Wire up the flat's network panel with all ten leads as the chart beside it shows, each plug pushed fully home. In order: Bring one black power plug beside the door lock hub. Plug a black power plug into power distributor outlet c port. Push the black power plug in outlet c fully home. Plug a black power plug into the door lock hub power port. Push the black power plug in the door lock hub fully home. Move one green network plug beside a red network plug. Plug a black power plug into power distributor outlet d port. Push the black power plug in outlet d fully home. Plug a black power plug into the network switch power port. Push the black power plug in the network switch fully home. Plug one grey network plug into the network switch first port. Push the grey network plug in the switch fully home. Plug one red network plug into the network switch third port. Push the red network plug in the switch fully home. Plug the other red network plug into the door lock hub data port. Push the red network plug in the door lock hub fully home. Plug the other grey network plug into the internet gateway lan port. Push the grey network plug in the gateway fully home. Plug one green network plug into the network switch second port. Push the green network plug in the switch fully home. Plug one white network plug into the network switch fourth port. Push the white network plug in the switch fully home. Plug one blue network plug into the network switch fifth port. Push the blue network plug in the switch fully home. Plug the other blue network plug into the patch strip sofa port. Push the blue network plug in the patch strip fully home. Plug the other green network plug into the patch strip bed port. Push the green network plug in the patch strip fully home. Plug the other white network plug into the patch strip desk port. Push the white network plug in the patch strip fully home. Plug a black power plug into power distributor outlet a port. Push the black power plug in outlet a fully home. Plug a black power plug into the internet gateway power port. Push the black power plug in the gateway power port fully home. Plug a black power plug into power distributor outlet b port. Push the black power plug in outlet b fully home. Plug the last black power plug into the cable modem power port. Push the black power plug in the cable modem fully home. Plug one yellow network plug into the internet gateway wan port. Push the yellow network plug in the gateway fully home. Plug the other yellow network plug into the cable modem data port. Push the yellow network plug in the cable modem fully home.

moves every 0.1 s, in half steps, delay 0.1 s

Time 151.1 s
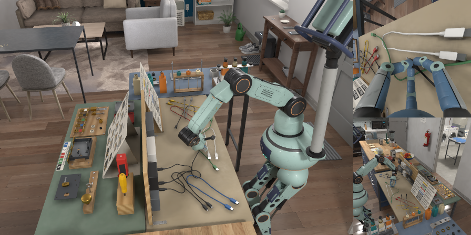C535 R531766571534572560465569437005t500494644i511504647m487504646e566660554

R491452494500482500500
R482442489500466500500
R472450483500454500500
R463464477502444500500
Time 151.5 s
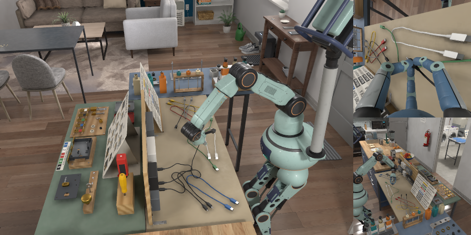C535 R528756569523572565477569431005t500494644i511504647m487504646e571652553

R459480477502440500500
R459488479500440500500
R461492479500440500500
R463496479500440500500
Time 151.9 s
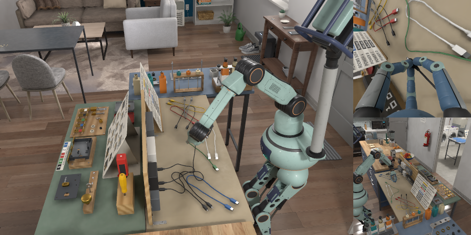C535 R518751564492572569509569428005t500494644i511504646m487504646e578646550

R463496479500440500500
R463498481500438500500
R464498484500438500500
R464498484500440502500
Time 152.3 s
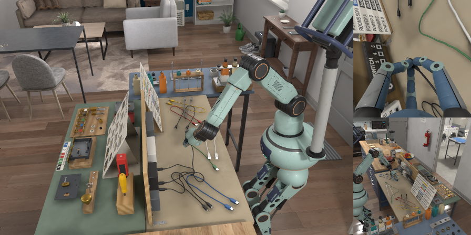C535 R509751560463572558541569440005t500494644i511504646m487504647e582641551

R462500485500440502500
R460502485500440500500
R456502482498438500500
R454502482498440500500
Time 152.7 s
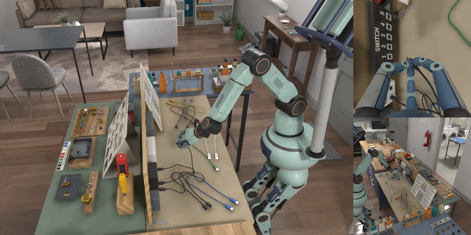C535 R498751554439572532565569469005t500494644i511504646m487504647e585637557

R454506484500442500500
R454510486500448502500
R453514490498458502500
R455516492498470500500
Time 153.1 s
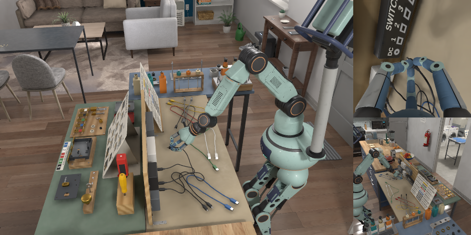C535 R489753550431572509572569494005t500494644i511504646m487504647e582637561

R461516493500482500500
R466516496
R472514497
R480508499
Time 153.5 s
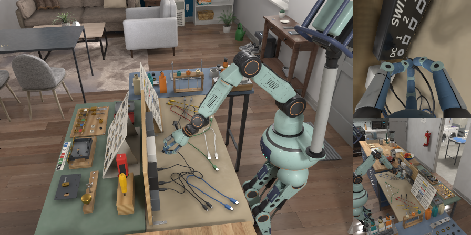C535 R481756549431573501573569502005t500494644i511504646m487504647e577642563

R490504498i489495494m514496493
hold
R500500500
hold
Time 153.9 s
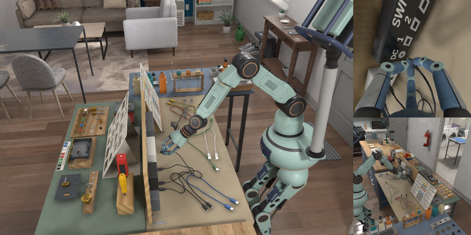C535 R479757549431572501572569501005t500494644i511504646m487504646e575644563

R500500502500500502500
R496498501499494508500
R490498500500490514500
R488500498498492510500
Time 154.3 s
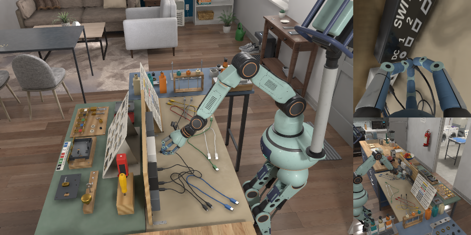C535 R478757549428569499569572503005t500494644i511504646m487504646e575644563

R488500498
R490500498
R492500499
R492500499
